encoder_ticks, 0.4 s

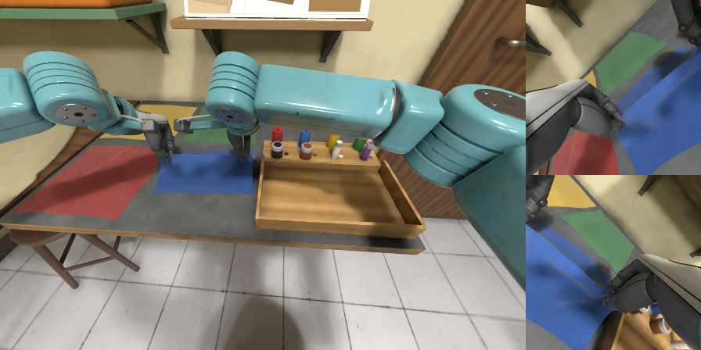R joints 117 1 -86 86 59 -89 81, 603 82 63, 0 0 -100, 100 7 0, 0, tips 15 40 124, 21 53 125, 4 53 123. L joints 123 63 -91 120 66 -77 64, 590 268 64, 0 0 -100, -100 -7 0, 0, tips 16 -39 125, 21 -54 125, 4 -53 124. Torso joints 86. Base. Head 4 46. Camera 259 6 353, 69 5 -72, 7 -100 0
3382,2055,1072,3026,2716,1036,2967,0,15,40,124,21,53,125,4,53,123,3442,2759,1008,3413,2794,1168,2775,0,16,-39,125,21,-54,125,4,-53,124,86,0,0,2048,2095,2572

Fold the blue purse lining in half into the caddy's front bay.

3390,2054,1081,3023,2723,1030,2962,0,15,41,123,20,52,124,4,52,123,3467,2757,996,3410,2810,1166,2772,0,16,-42,124,21,-52,124,4,-53,124,85,0,0,2048,2094,2572
